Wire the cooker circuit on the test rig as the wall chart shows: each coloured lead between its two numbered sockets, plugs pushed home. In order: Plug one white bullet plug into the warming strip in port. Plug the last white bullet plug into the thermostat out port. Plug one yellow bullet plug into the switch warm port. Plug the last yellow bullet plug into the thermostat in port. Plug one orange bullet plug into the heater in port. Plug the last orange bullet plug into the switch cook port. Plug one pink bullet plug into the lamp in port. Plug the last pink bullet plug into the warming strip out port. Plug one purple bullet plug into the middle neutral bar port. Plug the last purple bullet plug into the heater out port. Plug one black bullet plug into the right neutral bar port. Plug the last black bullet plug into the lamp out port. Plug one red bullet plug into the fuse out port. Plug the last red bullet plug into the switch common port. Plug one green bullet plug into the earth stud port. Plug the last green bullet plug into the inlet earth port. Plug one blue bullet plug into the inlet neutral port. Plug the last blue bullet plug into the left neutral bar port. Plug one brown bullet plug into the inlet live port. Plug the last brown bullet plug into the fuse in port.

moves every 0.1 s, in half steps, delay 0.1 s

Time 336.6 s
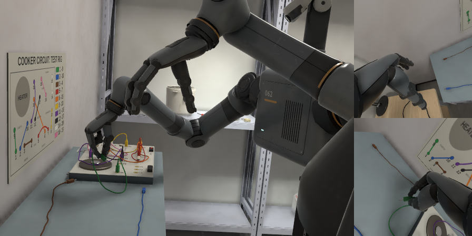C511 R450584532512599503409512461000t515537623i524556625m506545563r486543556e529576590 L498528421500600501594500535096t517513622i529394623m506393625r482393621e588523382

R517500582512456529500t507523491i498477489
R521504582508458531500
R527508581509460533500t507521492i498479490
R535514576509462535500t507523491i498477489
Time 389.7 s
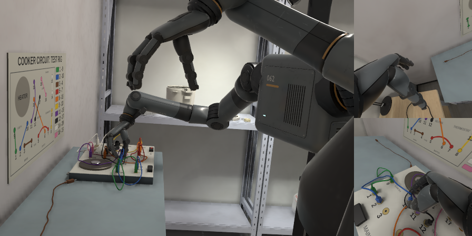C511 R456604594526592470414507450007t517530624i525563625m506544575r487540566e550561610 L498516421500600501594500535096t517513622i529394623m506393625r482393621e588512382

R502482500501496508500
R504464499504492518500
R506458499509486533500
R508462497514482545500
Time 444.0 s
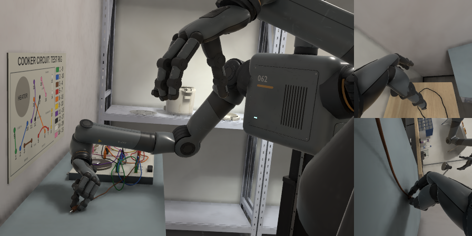C511 R439616501472572436578478441000t513540622i524558625m506544566r487541558e517577558 L510516395499600501584500554096t517513622i529394623m506393625r482393621e606512376

R505448510500500500500t508520492m500501498r500501499
R509420519498500498500t508514495i499481492m500501498
R512402527498504494500t508512496i499484493r500501499 L504500498
R512392533499514484500t508515495i499481492r500501499e503488538 L504500498
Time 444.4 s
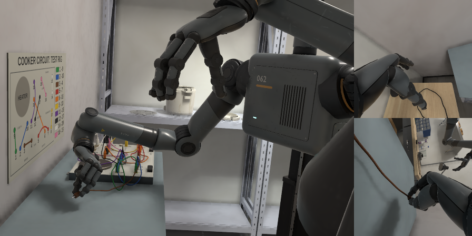C511 R440603504472572436577477441000t514538623i524557625m506545564r487542557e518577561 L509517395500600501584500553096t517513622i529394623m506393625r482393621e605512376

R510392535498522472500t507518493i499479490e503484544
R510406535497530460500t506521492i498478490
R511424541497534454500t506523491i498476488
R518438555495534454500
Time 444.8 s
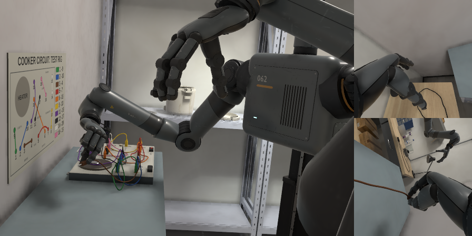C511 R443584511477577440562464430000t515537623i524556625m506545563r486543556e519575569 L510517395500600501584500553096t517513622i529394623m506393625r482393621e606512376

R527446570495532456500
R530450582497530458500
R532454589499530458500
R532460591499530458500
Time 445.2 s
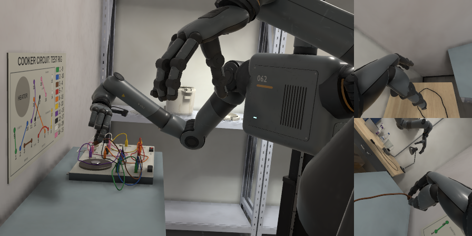C511 R449571528490582444524447419000t515537623i524556625m506545563r486543556e525574576 L510517395500600501584500554096t517513622i529394623m506393625r482393621e606512376

R534464591499530458500
R534468591501530458500e546470563
R534472591501528458500e549464568
R535478593503530458500t508523490
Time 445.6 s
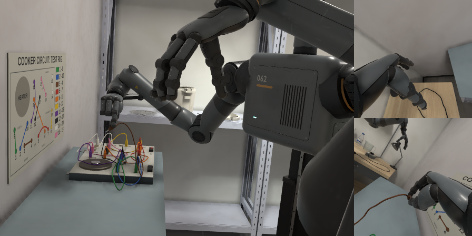C511 R456563548504584445488446417000t514537623i524556625m506545563r486543556e534571587 L510517395500600501584500554096t517513622i529394623m506393625r482393621e606512376

R535484595505530458500
R533492593507530458500
R531498593507530458500e543468537
R529508592507532460500e551452548
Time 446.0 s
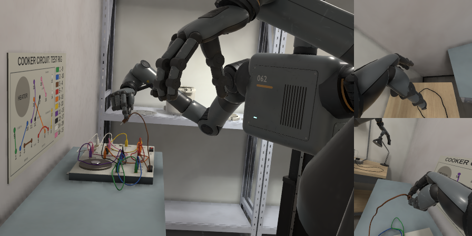C511 R464560569517582446453459422000t515538623i524556625m506545563r486543556e543565598 L510517395500600501584500554096t517513622i529394623m506393625r482393621e606512376

R529518592509534461500t508519493i498478490e551452544
R526532590511534461500t508513496i499485494e540464529
R522546586511534461500t507510497i499488495
R516562579511534463500t506512496i499486494
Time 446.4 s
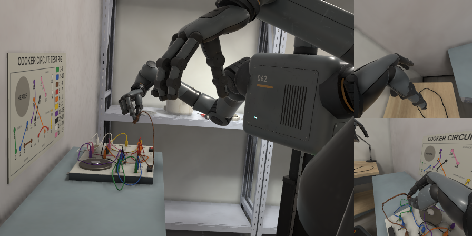C511 R470565589528579446426482435000t516537623i524557625m506545563r486543556e553556606 L510516395499600501584500554096t517513622i529394623m506393625r482393621e606512376

R511574571511534465500t505515495i499484493
R507588563510534467500t504518494i498482492
R504596550510532471500t504520493i498480491
R504594532508524478500t505522492i498478490
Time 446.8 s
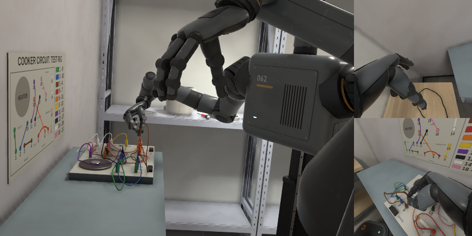C511 R472582603534575443410508456000t517536624i524557625m506545563r486543556e557553608 L510517395500600501584500554096t517513622i529394623m506393625r482393621e606512376

R503586518505514488500t506524490i498476488
R500570506502506494500
R500550500
R500526500
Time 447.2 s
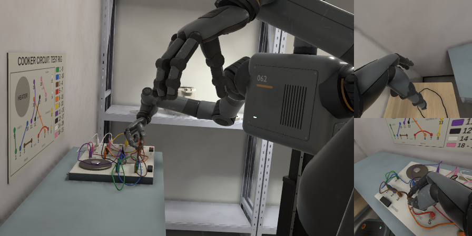C511 R472599607536573441408517465000t516537623i524557625m506545563r486543556e556556606 L510517395500600501584500554096t517513622i529394623m506393625r482393621e606512376

R500510500502500502500t505517494i498481492
Rt505510497i499488495
hold
Ri499487495
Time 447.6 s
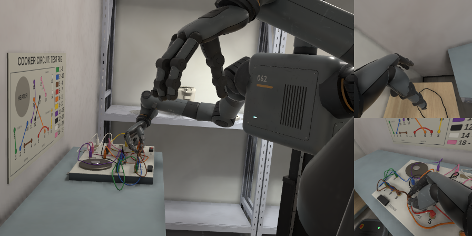C511 R472602607535574442408517465000t517536624i524557625m506545563r486543556e556557605 L510517395500600501584500554096t517513622i529394623m506393625r482393621e606512376

Rt503512496
hold
hold
R500502506498500498500
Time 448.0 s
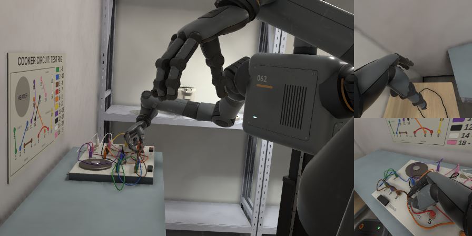C511 R472602607535574442408517465000t517536624i524557625m506545563r486543556e556557605 L510517395500600501584500554096t517513622i529394623m506393625r482393621e606512376

R497504510
R495504512496500496500
R495506512
R497508508498500498500
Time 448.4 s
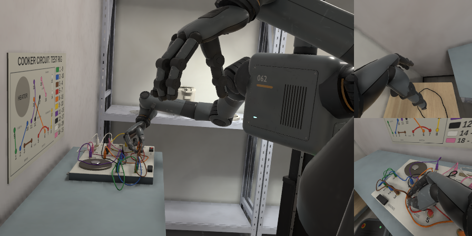C511 R472603609537572441408518465000t517536624i524557625m506545563r486543556e554557605 L510517395499600501584500554096t517513622i529394623m506393625r482393621e606512376

R500510502
R500506496
R500502494
R503500490
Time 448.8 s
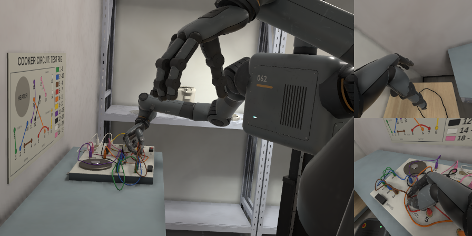C511 R471604609537571440408518465000t517536624i524557625m506545563r486543556e552557605 L510517395500600501584500554096t517513622i529394623m506393625r482393621e606512376

R503500486
R503500482
R501498480
R501498480
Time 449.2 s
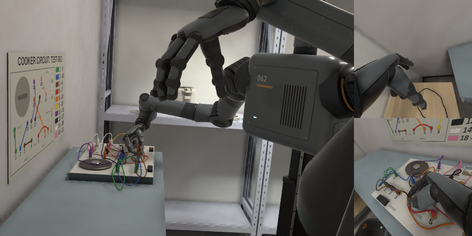C511 R472604606537571440408518465000t517536624i524557625m506545563r486543556e554558605 L510517395500600501584500554096t517513622i529394623m506393625r482393621e606512376

R503500480t502512496i499488495e514500501
R503502480
R504500478
R504500478
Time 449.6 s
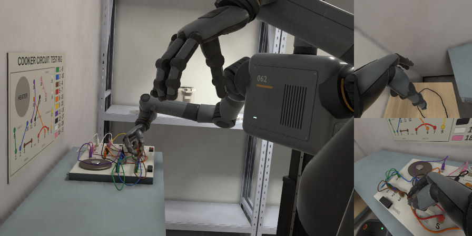C511 R473604601537571440408519465000t516536623i524557625m506545563r486543556e557558605 L510517395500600501584500554096t517513622i529394623m506393625r482393621e606512376

R503498480
R501494488
R500488498
R499486508
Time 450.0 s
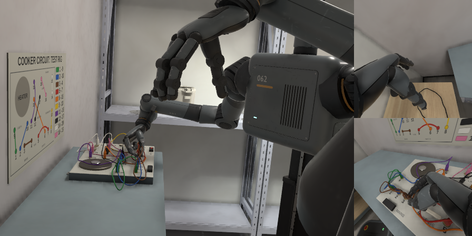C511 R473603598537571440408519465000t516537623i524557625m506545563r486543556e559559604 L510517395500600501584500554096t517513622i529394623m506393625r482393621e606512376

R497486514
R497490520
R498494524
R498500526
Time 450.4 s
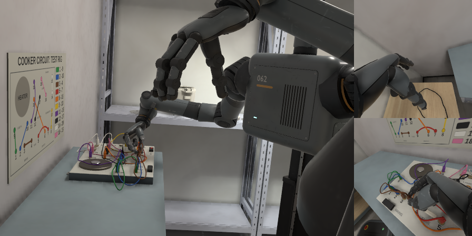C511 R473601601537571440408518465000t516537623i524557625m506545563r486543556e558558605 L510517395500600501584500554096t517513622i529394623m506393625r482393621e606512376

R496504526
R496506522
R499504516
R499502508
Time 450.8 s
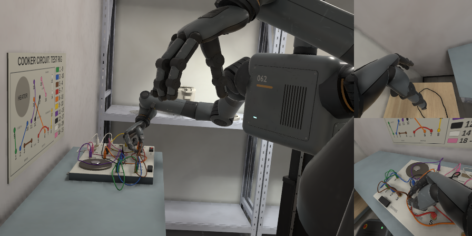C511 R472602607537571440408518465000t516537623i524557625m506545563r486543556e555557606 L510517395500600501584500554096t517513622i529394623m506393625r482393621e606512376

R500502504
hold
hold
hold
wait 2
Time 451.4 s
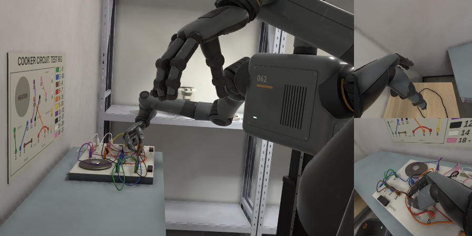C511 R472602607537571440408518465000t516537623i524557625m506545563r486543556e554556606 L510517395500600501584500554096t517513622i529394623m506393625r482393621e606512376

R506488502506508496500
R510478505513516493500
R519474513510524495500
R528476524504530498500t504514496i499486495
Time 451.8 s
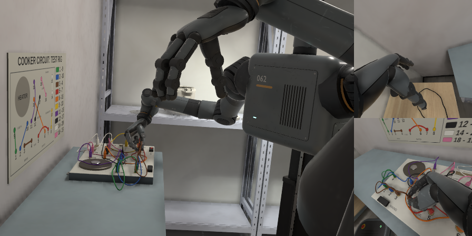C511 R473599608535573442406523474000t516537623i524557625m506545563r486543556e558556606 L510517395500600501584500554096t517513622i529394623m506393625r482393621e606512376

R536484529500534500500t504512497i499488496
R538494529498536502500
R536504525498536502500
R529512518500534500500t503511496
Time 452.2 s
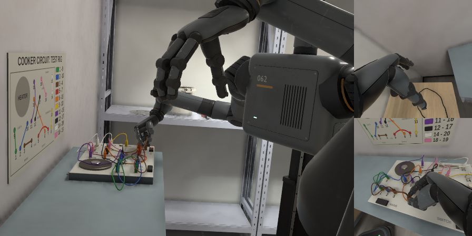C511 R480597614518574435403523499000t516537624i524557625m506545563r486543556e571556605 L510517395500600501584500554096t517513622i529394623m506393625r482393621e606512376

R515518509500522500500
R504520502
R492514499
R484506501
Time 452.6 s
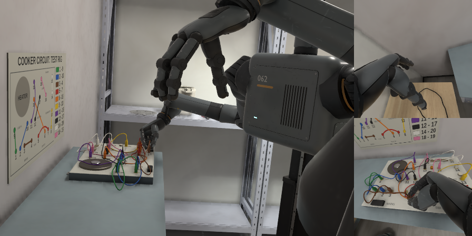C511 R482600616509574433403523512000t516537623i524557625m506545563r486543556e578558601 L510517395499600501584500554096t517513622i529394623m506393625r482393621e606512376

R478502500
R474500498
R472500498
R470500498
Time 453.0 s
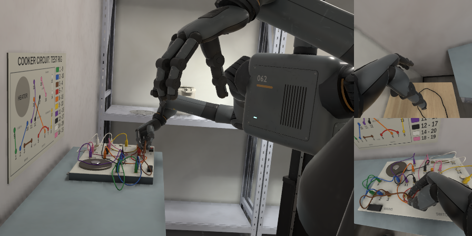C511 R477600616510574433403523511000t516537623i524557625m506545563r486543556e575558602 L510517395499600501584500554096t517513622i529394623m506393625r482393621e606512376

R470500498
R470500496
R474504496
R476506496
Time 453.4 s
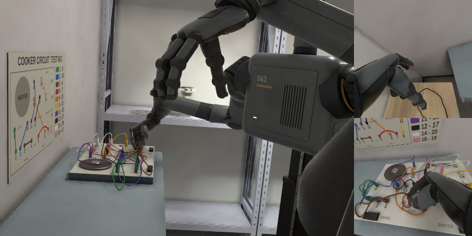C511 R471601615510574433403523511000t516537623i524557625m506545563r486543556e569559603 L510517395500600501584500554096t517513622i529394623m506393625r482393621e606512376

R478508496
R480508497
R480506499
R484502499
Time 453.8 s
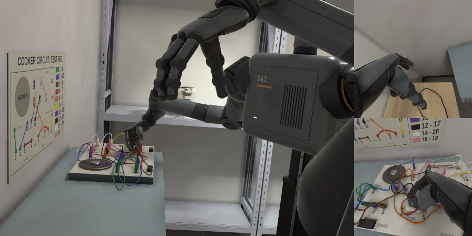C511 R466602614510574433403523511000t516537623i524557625m506545563r486543556e565559603 L510517395500600501584500554096t517513622i529394623m506393625r482393621e606512376

R490494497
R496486498
R500478498500490500500
R502474494500480500500
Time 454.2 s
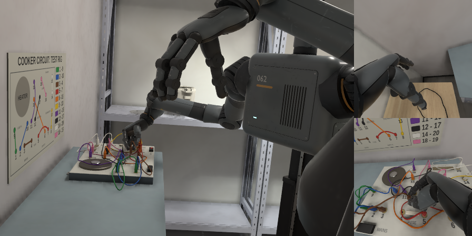C511 R465601614510574433403523511000t516537623i524557625m506545563r486543556e563559604 L510517395500600501584500554096t517513622i529394623m506393625r482393621e606512376

R509480489500472500500
R517488481500466500500
R524502478500462500500
R524512476500464498500
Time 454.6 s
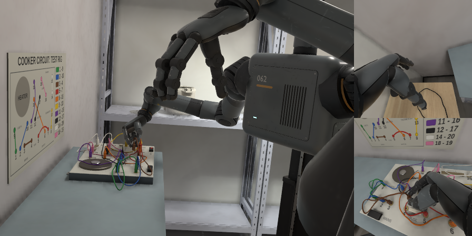C511 R468597611524574437403523489000t516537623i524557625m506545563r486543556e559556606 L510517395500600501584500554096t517513622i529394623m506393625r482393621e606512376

R518518479500468498500t502511497e482492505
R511520485500474500500e482494505
R507514492500484500500
R504506496
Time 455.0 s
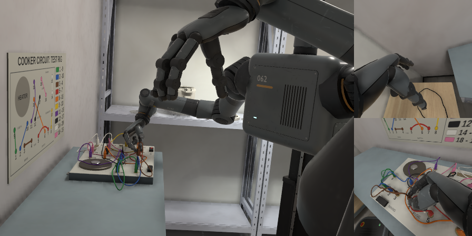C511 R472601607538574444408523468000t515537623i524557625m506545563r486543556e556555607 L510517395500600501584500554096t517513622i529394623m506393625r482393621e606512376

R502502498500498500500
hold
hold
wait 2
R502500496500500498500
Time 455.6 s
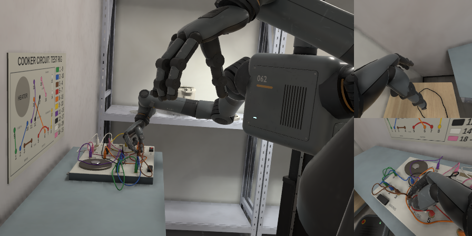C511 R472602607539574445409523467000t515537623i524557625m506545563r486543556e555555607 L510517395500600501584500554096t517513622i529394623m506393625r482393621e606512376

R505502492502500496500
R507504490502500496500
R507504490502500496500t504511496
R505508492
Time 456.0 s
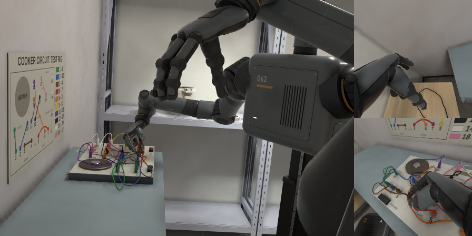C511 R473602606540574446409525467000t515537623i524557625m506545563r486543556e556555607 L510517395500600501584500554096t517513622i529394623m506393625r482393621e606512376

R502510498
R498506502
R496502506
R496500506
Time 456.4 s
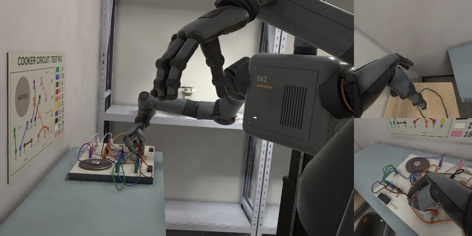C511 R473604605541573446409527467000t515537623i524557625m506545563r486543556e556556606 L510517395500600501584500554096t517513622i529394623m506393625r482393621e606512376

R494500506
R494500506
R496500506
hold
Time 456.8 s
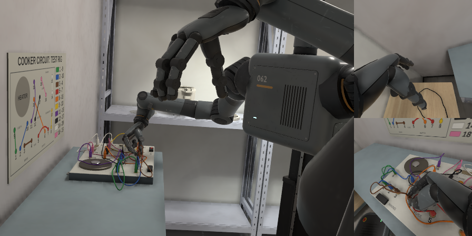C511 R472604607541573446409527467000t515537623i524557625m506545563r486543556e554555606 L510517395500600501584500554096t517513622i529394623m506393625r482393621e606512376

hold
R500504500
R500506500
R500506500t505511497
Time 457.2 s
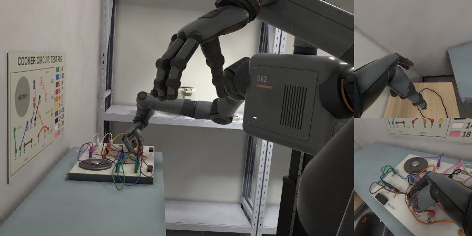C511 R472604607541573446409527467000t515537623i524557625m506545563r486543556e554555606 L510517395500600501584500554096t517513622i529394623m506393625r482393621e606512376

hold
hold
hold
R502504502500500502500
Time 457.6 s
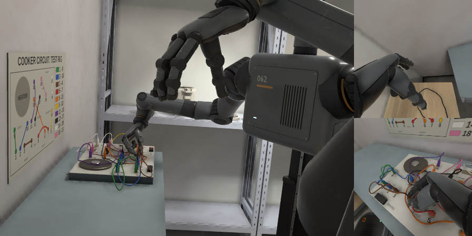C511 R472605607541573446409527467000t516536623i524557625m506545563r486543556e553555606 L510517395500600501584500554096t517513622i529394623m506393625r482393621e606512376

R502506504498500504500
R502510504t504513496i499487495
R500512502t504515495i499484494
Rt504518494i499482492
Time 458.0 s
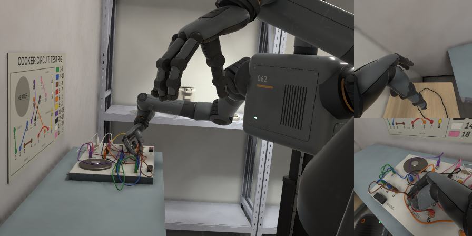C511 R472606607540574445409524467000t516536623i524557625m506545563r486543556e553556606 L510517395499600501584500554096t517513622i529394623m506393625r482393621e606512376

Rt504520493i498480491
R502504500t505522492i498479490
Rt506524490i498477489
R500500500
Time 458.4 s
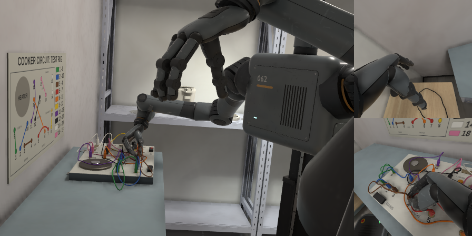C511 R472606607540574445409525467000t515537623i524556625m506545563r486543556e553556606 L510517395499600501584500554096t517513622i529394623m506393625r482393621e606512376

hold
hold
hold
R500500500
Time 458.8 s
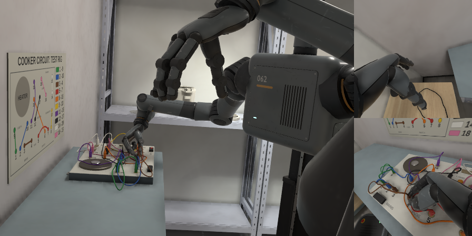C511 R471606607540574445409525467000t515537623i524556625m506545563r486543556e553556606 L510517395500600501584500554096t517513622i529394623m506393625r482393621e606512376

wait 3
Rt507522491i498477489
R500502500t503511497i499489496
R502504500t500499500i500501500
hold
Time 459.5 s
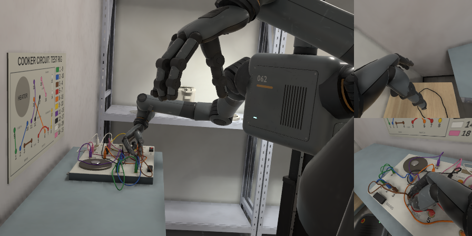C511 R471606607540574445409525467000t515537623i524556625m506545563r486543556e553556606 L510517395500600501584500554096t517513622i529394623m506393625r482393621e606512376

R502504502t500499500i500501500
Rt500498500i500502500
Rt500497500i500503500
Rt501495500i500505499m500499505r500499504
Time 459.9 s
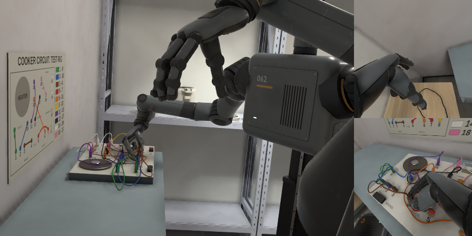C511 R472607608540574445409525467001t514534623i525559626m506545563r486543556e553556606 L510517395500600501584500554096t517513622i529394623m506393625r482393621e606512376

Rt502497500i500503499m500498507r500497506
Rt502498500m500499507r500498507
Rm500500506r500499506
Rm500501505r500500504
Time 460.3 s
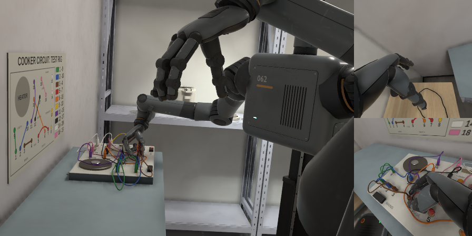C511 R472607608540574445409525467006t516531623i525563625m506543571r487540563e553556606 L510517395500600501584500554096t517513622i529394623m506393625r482393621e606512376

hold
R500496500r500500501
R500490498r500500501
R500484498
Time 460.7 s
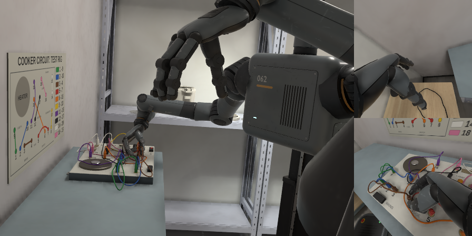C511 R472606608540574445409525467006t516530623i525563625m506544575r487540566e553556606 L510517395500600501584500554096t517513622i529394623m506393625r482393621e606512376

R500482500
R500488500
hold
hold
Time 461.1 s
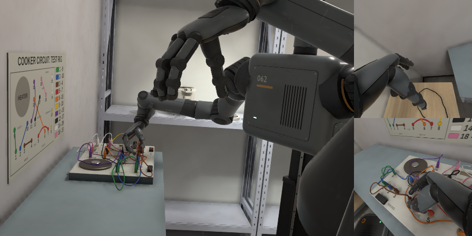C511 R472603607540574445409525467006t516530623i525563625m506544575r487540567e554555606 L510517395500600501584500554096t517513622i529394623m506393625r482393621e606512376

R500496502
R502480506500508502500
R503462512500518502500
R506460523500536504500
R508466533502552504500
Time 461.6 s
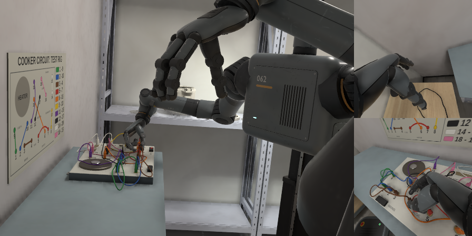C511 R472599609536574443407524473006t516530623i525563625m506544575r487540567e557555607 L510517395500600501584500554096t517513622i529394623m506393625r482393621e606512376

R509478537502560506500
R509488537502562506500
R509500537504562506500
R508508533504560504500
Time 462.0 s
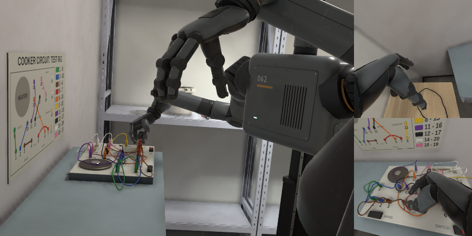C511 R472594616507576435403521514006t516530623i525563625m506544575r487540567e572557604 L510517395500600501584500554096t517513622i529394623m506393625r482393621e606512376

R508520529504560504500 L500500500
R506532525506558504500
R505540516504542502500
R501540508502524502500
